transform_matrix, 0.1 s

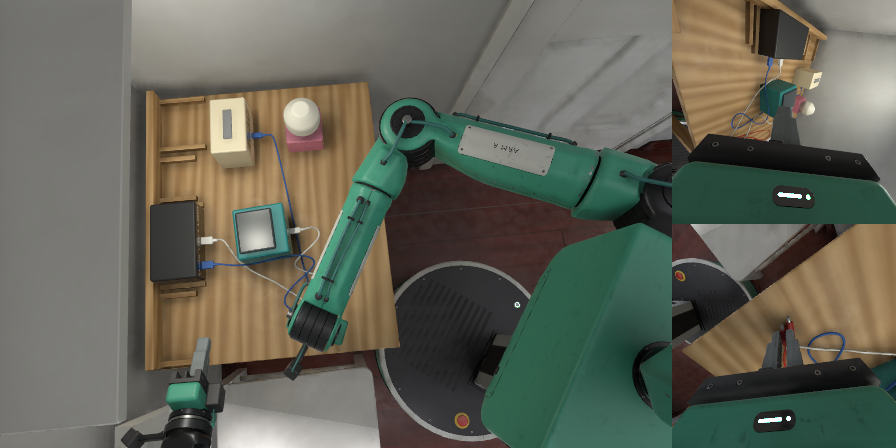R 443 163 25, 0 0 -100, 98 22 0, 8. L 594 290 205, 47 -68 -56, 32 -46 83, 0. Base. Camera 415 134 977, 11 -19 -98, -87 -50 0
right matrix: -0.221 0.975 0.000 0.443 0.975 0.221 0.002 0.163 0.002 0.000 -1.000 0.025; gripper: 0.008
left matrix: 0.824 0.317 0.470 0.594 0.567 -0.457 -0.685 0.290 -0.002 0.831 -0.557 0.205; gripper: 0.000
base: 0.000 0.000 0.000

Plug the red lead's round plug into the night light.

right matrix: -0.264 0.965 -0.001 0.432 0.965 0.264 0.001 0.159 0.002 -0.001 -1.000 0.037; gripper: 0.000
left matrix: 0.824 0.317 0.470 0.594 0.567 -0.457 -0.685 0.290 -0.002 0.831 -0.556 0.205
